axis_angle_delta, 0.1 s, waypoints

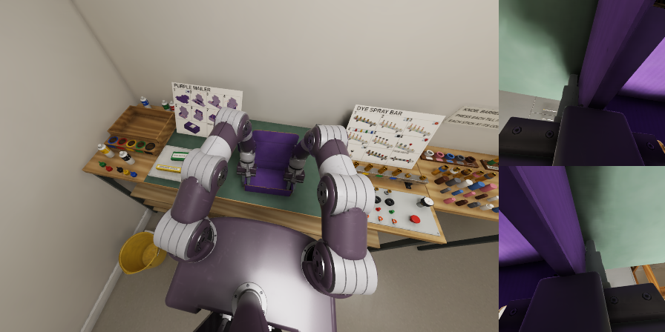R 399 -125 873, -39 -2 -92, 6 -100 0, 14. L 390 106 874, -38 -2 -92, 5 -100 0, 13. Base. Camera 4 14 1681, 52 10 -85, 19 -98 0

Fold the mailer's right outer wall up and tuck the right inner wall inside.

right position: -0.4 -0.2 -0.7; rotation: -0.03 1.00 -0.02 4.3; gripper: 1.2
left position: -0.3 0.2 -0.6; rotation: 0.04 0.99 -0.13 1.6; gripper: 0.4
base: 0.0 0.0 0.0
